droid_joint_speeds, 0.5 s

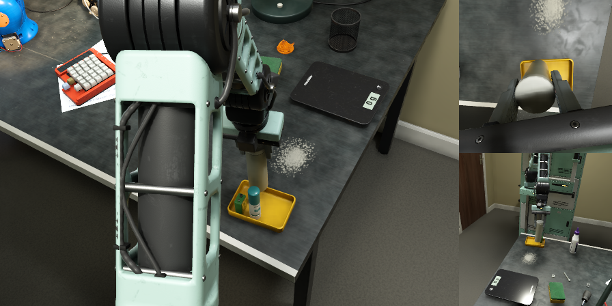R joints -25 36 -5 114 5 18 1, 693 59 163, 20 6 -98, 28 -96 0, 42. Torso joints 687. Camera 194 -252 885, 50 38 -78, 52 -85 -8

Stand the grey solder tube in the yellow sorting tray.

[0.01, 0.06, 0.02, 0.10, 0.01, -0.16, 0.00, 0.70, 0.000]
